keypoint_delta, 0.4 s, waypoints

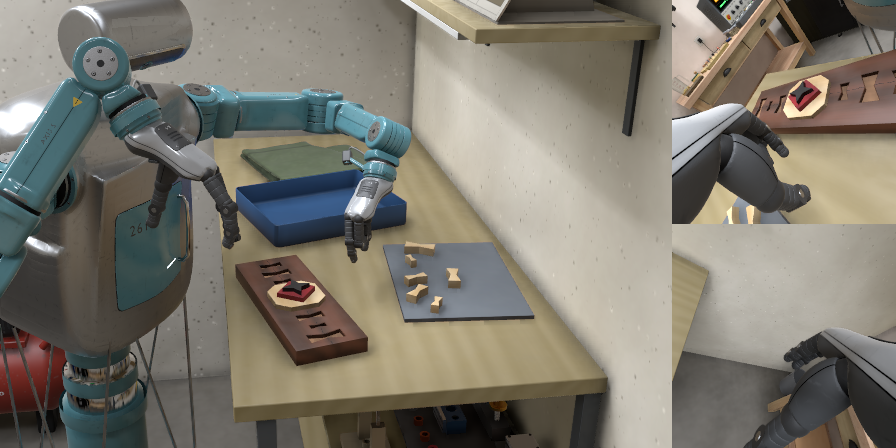R -180 434 1034, 0 100 0, 91 0 -41, 96, tips 15 -12 123, 21 106 124, 4 106 125. L 49 688 1528, 0 100 0, 38 0 92, 25, tips 15 -19 125, 15 -75 125, 6 -44 74. Base. Camera 1588, 0 38 92, 100 -1 0

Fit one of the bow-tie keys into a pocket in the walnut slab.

R500500500 L576501564480500496523499498t501500500i500500500m500500501
